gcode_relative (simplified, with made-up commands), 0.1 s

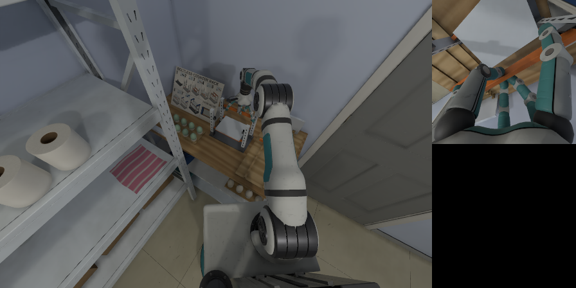R 766 -25 206, -1 1 -100, 81 -58 -1, 6, tips 0 -11 146, 89 -29 145, 7 9 146, -6 9 146, -96 -31 142. Base. Camera 16 182 952, 57 -4 -82, -6 -100 0

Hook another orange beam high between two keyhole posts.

G91 G1 X-0.4 Y-0.1 Z-2.2 A0.0 B0.0 C0.0 S2.4
